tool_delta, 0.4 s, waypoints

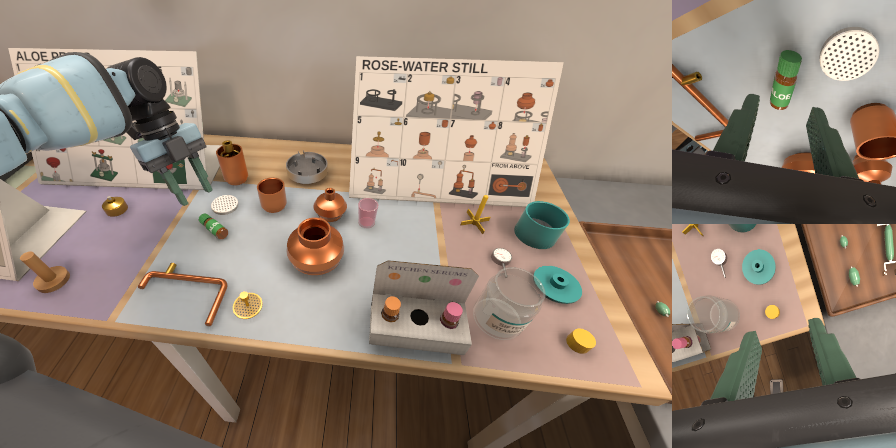R 427 225 176, 9 91 41, 98 1 -22, 43. L -281 429 501, 25 94 -22, 67 0 74, 43. Base. Head 18 46. Camera 1320, 0 72 69, 100 0 0

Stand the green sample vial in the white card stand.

R500500500 L505500513501499496500 B500500500 E499500
